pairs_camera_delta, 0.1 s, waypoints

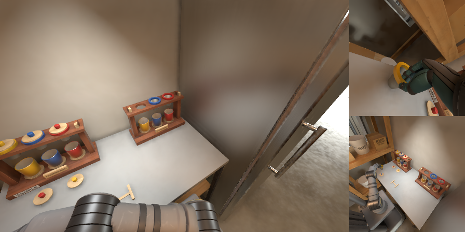R -580 470 428, -16 77 62, -99 -16 -5, 6, tips 13 29 104, 20 47 106, 5 48 105. Base. Camera 710, 0 -78 -62

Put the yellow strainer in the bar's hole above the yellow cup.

position x=+20 y=-56 z=-7 rotation rx=+0.1 ry=+0.1 rz=+0.1 grip=-6 thumb thumb_x=+2 thumb_y=+14 thumb_z=-5 index index_x=-1 index_y=-8 index_z=-3 middle middle_x=+0 middle_y=-7 middle_z=-3 | base forward=+0 left=+0 turn_left=+0.0
